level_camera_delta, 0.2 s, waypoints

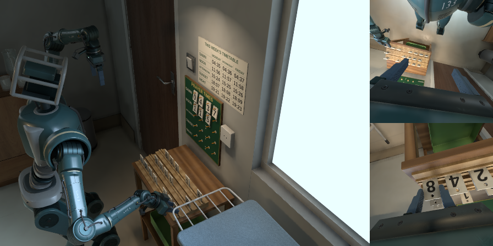R -73 1200 1088, 63 70 34, -47 0 88, 39. L -415 665 1398, 0 100 0, -50 0 86, 110. Camera 1930, -1 55 83, 100 2 0

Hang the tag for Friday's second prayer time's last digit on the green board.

R501480501500500500491
